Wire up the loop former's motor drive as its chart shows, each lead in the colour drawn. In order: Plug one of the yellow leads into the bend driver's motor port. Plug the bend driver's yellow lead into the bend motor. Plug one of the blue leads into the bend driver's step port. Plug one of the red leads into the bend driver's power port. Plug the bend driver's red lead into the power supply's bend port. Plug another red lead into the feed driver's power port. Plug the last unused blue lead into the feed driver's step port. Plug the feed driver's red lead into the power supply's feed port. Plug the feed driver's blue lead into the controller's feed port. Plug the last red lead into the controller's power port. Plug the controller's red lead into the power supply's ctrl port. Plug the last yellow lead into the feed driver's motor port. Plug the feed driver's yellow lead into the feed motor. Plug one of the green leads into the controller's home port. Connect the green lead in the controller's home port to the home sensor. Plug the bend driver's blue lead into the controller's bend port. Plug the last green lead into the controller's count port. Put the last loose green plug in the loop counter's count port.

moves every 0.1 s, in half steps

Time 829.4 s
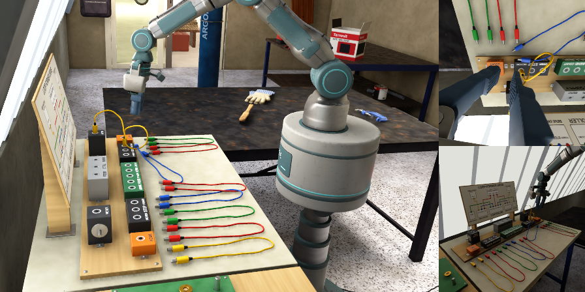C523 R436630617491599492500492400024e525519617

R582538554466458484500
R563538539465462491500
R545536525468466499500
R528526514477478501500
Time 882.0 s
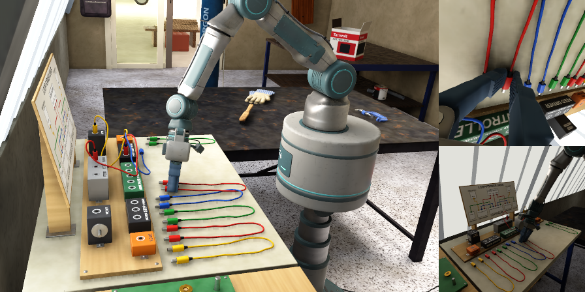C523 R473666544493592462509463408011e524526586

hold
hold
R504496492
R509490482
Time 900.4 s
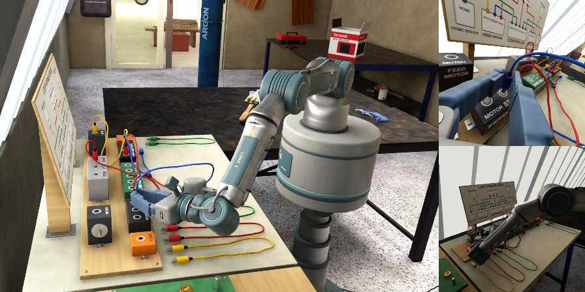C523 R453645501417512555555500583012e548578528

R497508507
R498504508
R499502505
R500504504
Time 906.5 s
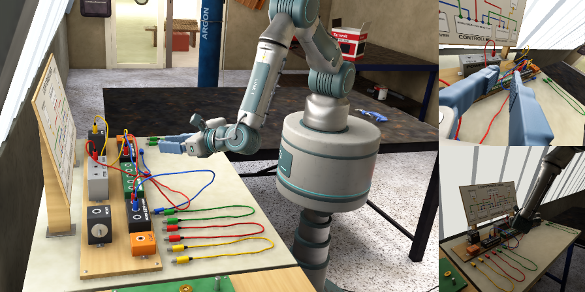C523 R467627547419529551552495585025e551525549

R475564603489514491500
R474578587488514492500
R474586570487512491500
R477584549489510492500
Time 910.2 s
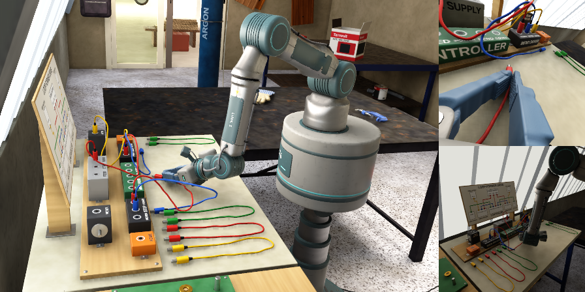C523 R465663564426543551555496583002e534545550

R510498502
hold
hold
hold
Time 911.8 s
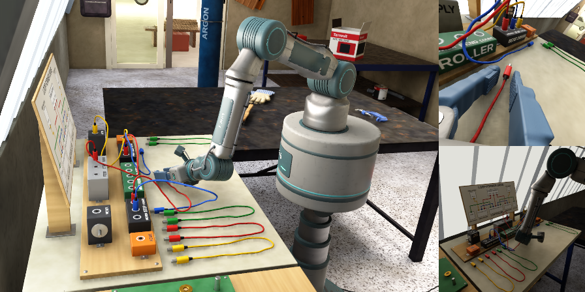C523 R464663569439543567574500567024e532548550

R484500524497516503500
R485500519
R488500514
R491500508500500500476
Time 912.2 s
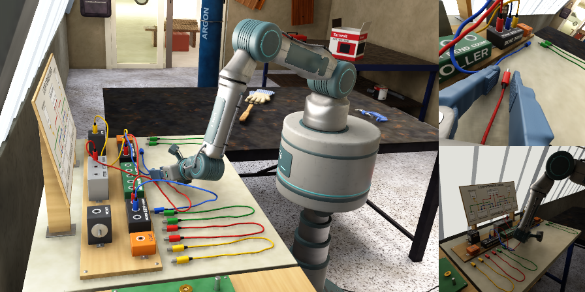C523 R461663572442543569577501564024e529549552

R493500505
hold
hold
hold
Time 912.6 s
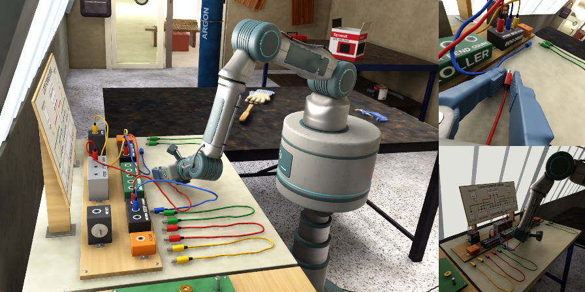C523 R460663572442543569577501564012e529550553

hold
hold
hold
R502496504
R502488504
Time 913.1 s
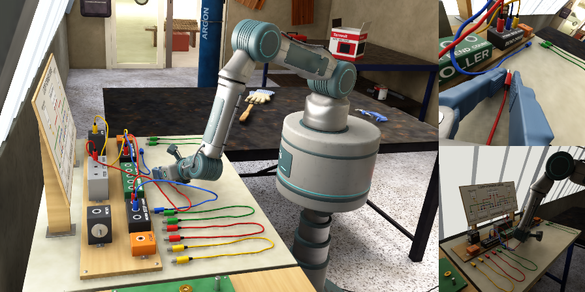C523 R460663572442543569577501564012e529550553

R500472503497506500500
R500458497492514501500
R493450492481526498500
R486450485472536495500
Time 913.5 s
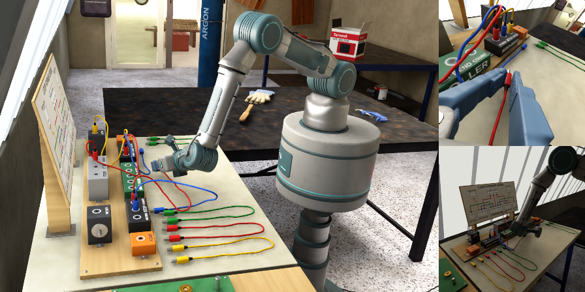C523 R459656572450548572583505555012e530543555

R476448473461542496500
R468448464454542495500
R460446454447540496500
R452444447444536497500
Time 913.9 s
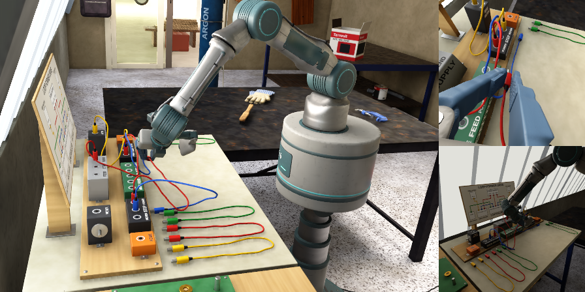C523 R452645564474572564596514523012e529536563

R445442441440530497500
R441444437438526497500
R436444434436522498500
R435448433434520497500
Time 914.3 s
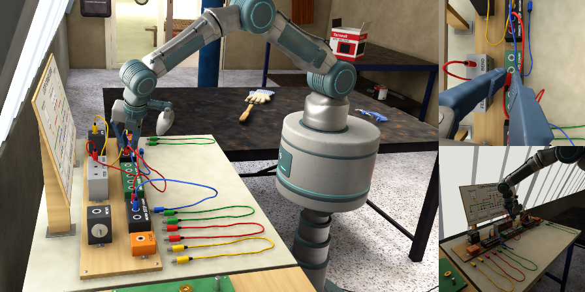C523 R439633550486594530599516496012e525533572

R438456435434516497500
R442464438433514498500
R452476446435512495500
R462492458440510494500
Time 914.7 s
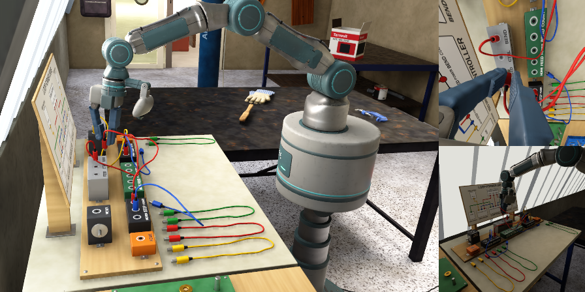C523 R427626536490598484598506480012e519537580

R476514472452510493500
R488532482464508494500
R498542492478506495500
R502544499489504499500
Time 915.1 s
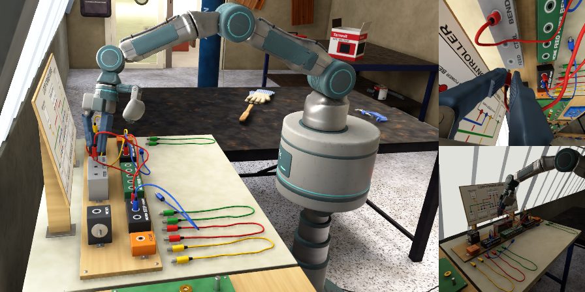C523 R422631531493591459596496474012e514543585

R504534501
R505520503498500501500
R503508503
R503502503
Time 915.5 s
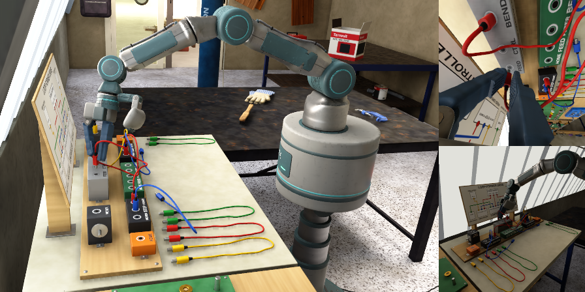C523 R422637531492590457596495473012e513545586

hold
hold
hold
hold
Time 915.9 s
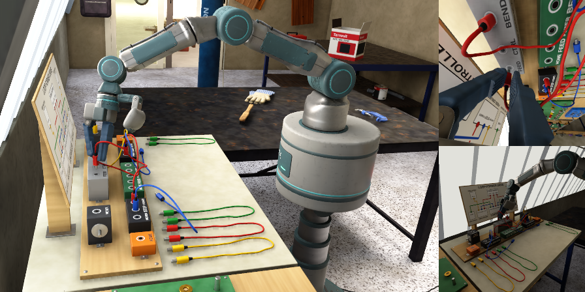C523 R422637531492590457596495473012e513545586

hold
hold
R504504499499500498500
R503512497
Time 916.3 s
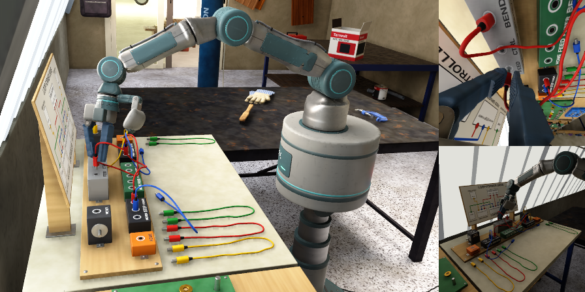C523 R423638531493590457596494473012e513545586

R503512497
R503506495
R503504495
R501504498
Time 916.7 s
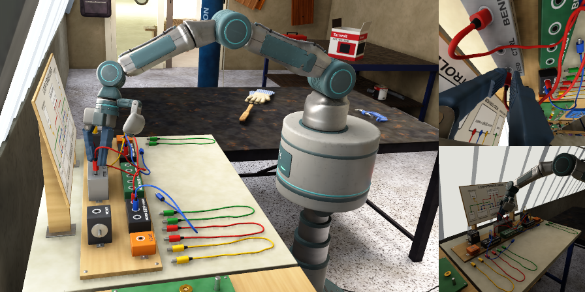C523 R423640529493590457596494473012e512547585

R502504501
R503506503
hold
hold
hold
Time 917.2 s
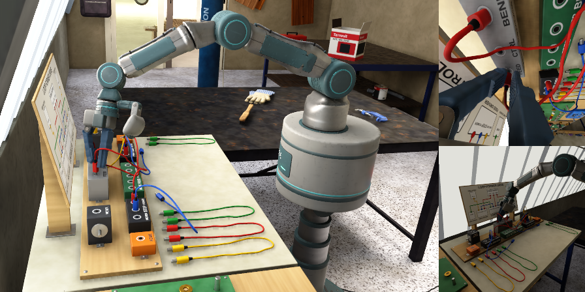C523 R423641529493590456596495473012e512548585

R503508503
R503514503
R503516503
R503514503
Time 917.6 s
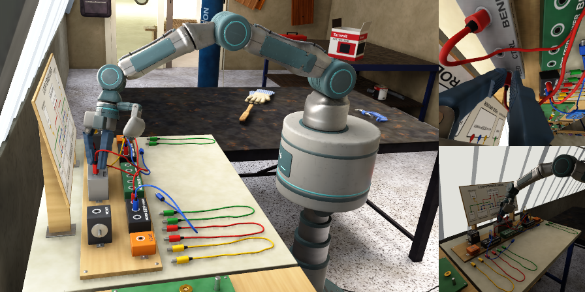C523 R423642529493589456596495473012e511549585

R503516503
R502516501
hold
hold
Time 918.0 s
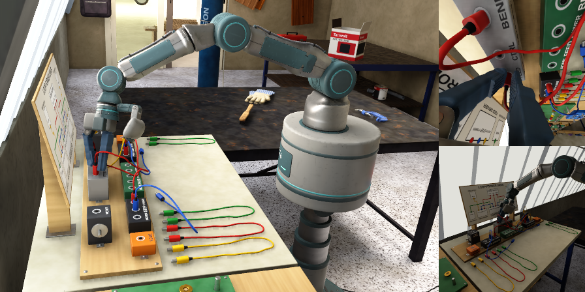C523 R422644529493590456596494473012e511550585

R503504503
R503498503
R503494503
hold
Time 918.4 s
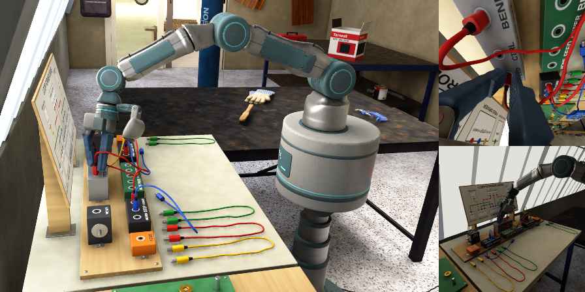C523 R422644529493590456596494473012e511549585

R503492501
hold
hold
R503496503500500500510
R503498503500500500508
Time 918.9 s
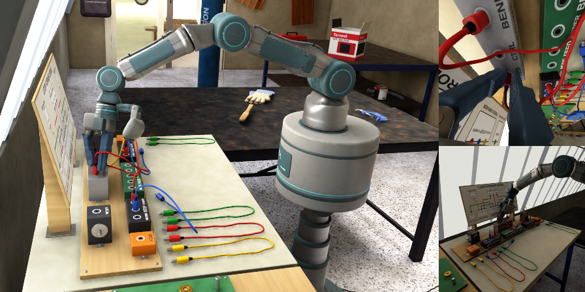C523 R422644529493590457596494473012e511549584

hold
hold
hold
hold
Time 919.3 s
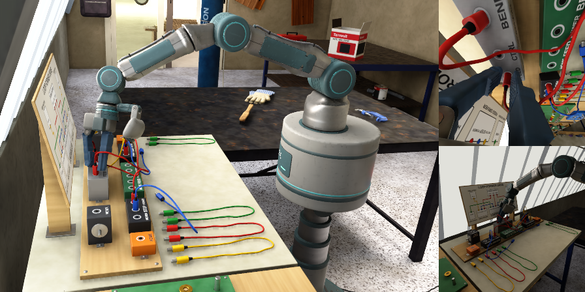C523 R423644529493590457596494473020e511549584

R505494503
R506486505
R505470511
R505454517
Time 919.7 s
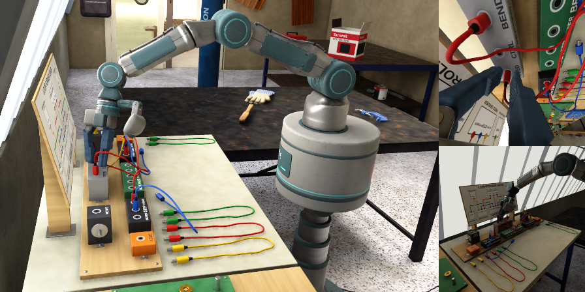C523 R423641530493590457596494473020e512547585

R507446521
R507442521
R505442524
R505444524
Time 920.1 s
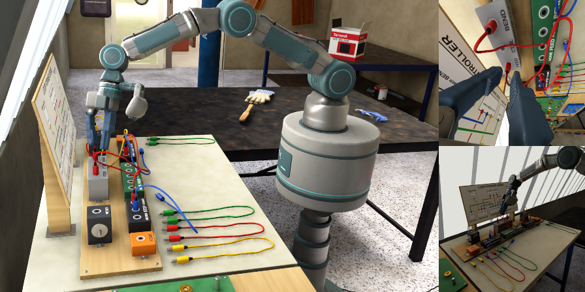C523 R424628535493590457596494473020e515539588

R505456517
R505470511
R504484505
hold
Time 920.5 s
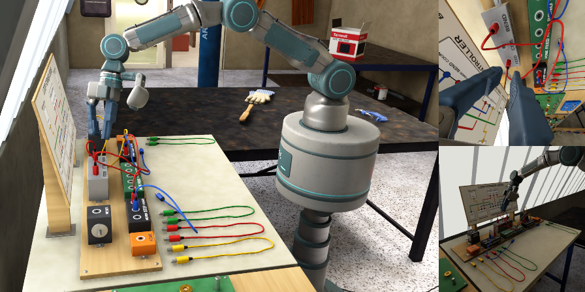C523 R424623537493590457596494473020e517536590

hold
hold
R505494503496504499504
R507490502491510499500
R513484502485522492500
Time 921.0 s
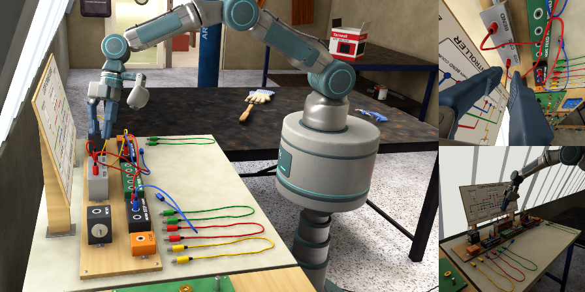C523 R425622537492589454595493470021e517534590

R522480501478532487500
R529480501471544484500
R535482501469552481500
R540486500469556475500
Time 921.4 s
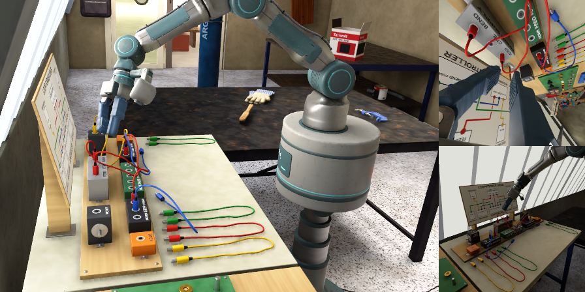C523 R430619537486579441579473445024e523525595

R541494499470556473500
R546502499473558473500
R548506498476560472500
R552510496480560472500
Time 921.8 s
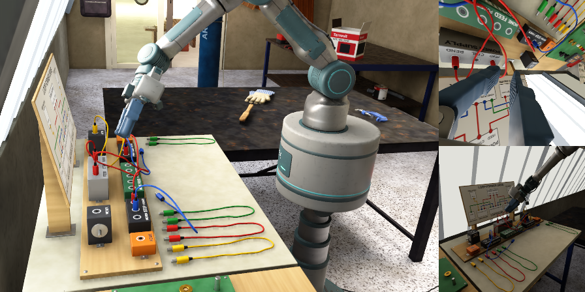C523 R440619536473570434541447426024e530515596

R554516495483558471500
R556524494485558469500
R558528495489560469500
R560536494493560469500
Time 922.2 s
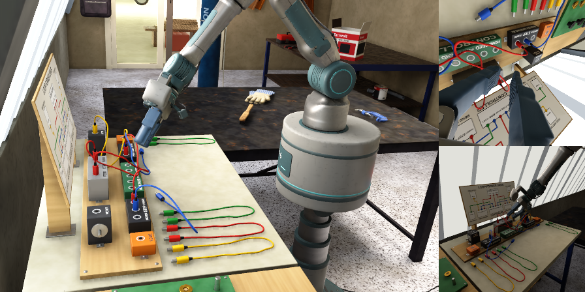C523 R451625535461571441492434425024e538509593

R563544492498558469500
R565558492509556472500
R564568490520552474500
R553580488527546480500
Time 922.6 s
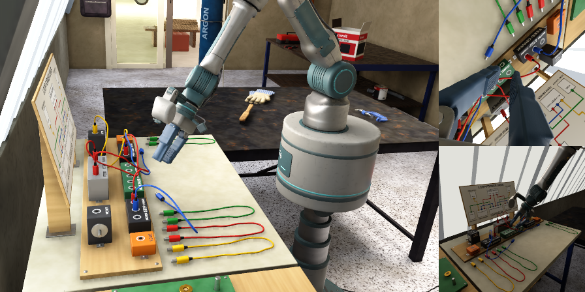C523 R464637532457582463448444435024e544508583

R537584488532540485500
R518578493528534491500
R504560495521528497500
R496536499510520500500
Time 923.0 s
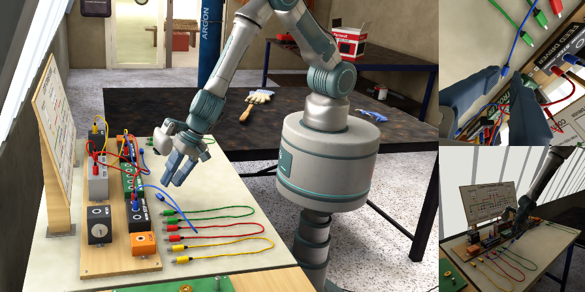C523 R469654530458590492428461443024e541518568

R494518501504512501500
hold
hold
hold
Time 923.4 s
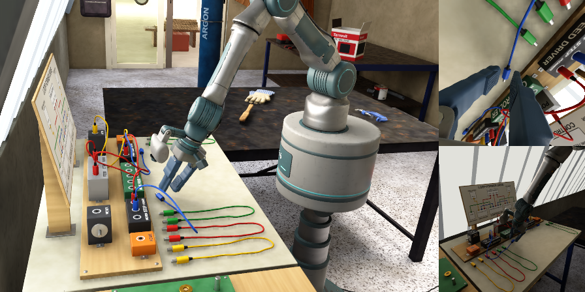C523 R468657530457590496425462446024e540521566

hold
R496508502
R491520504
R487526502499502502500
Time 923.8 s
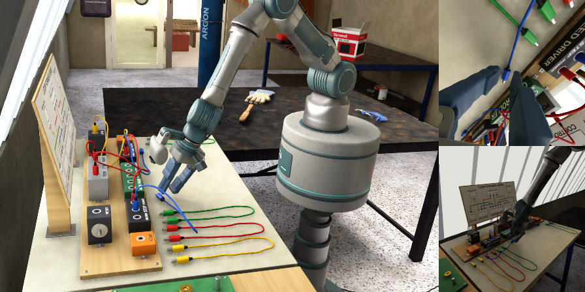C523 R466659530457590496425462446024e538523565

R490526501
R492520502
R494516503500500500494
R496510502
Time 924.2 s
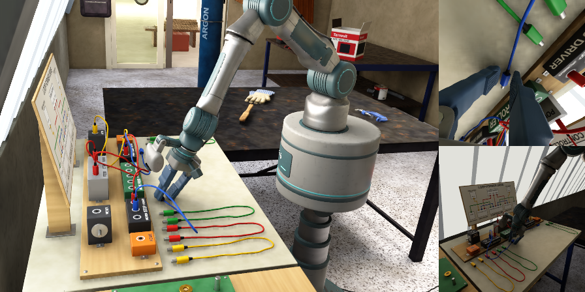C523 R464664530457590496424462447024e535527564

R501508503
R500508504
R500504504
hold
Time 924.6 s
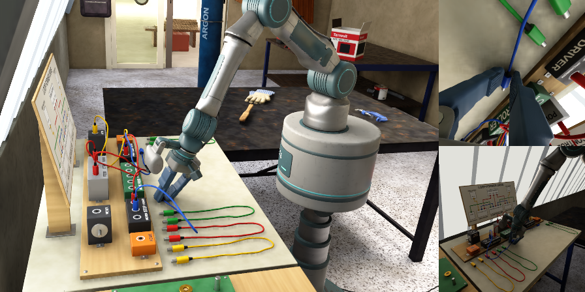C523 R464665530457590496424462447017e535528564

R498504503499500502483
hold
R499502502
hold
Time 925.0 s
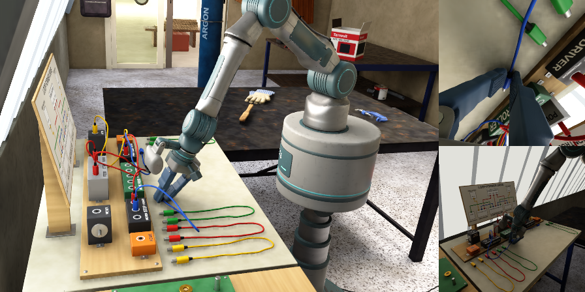C523 R464666530457590496425462447012e534528564

R501502503500500500500
hold
hold
R503494502
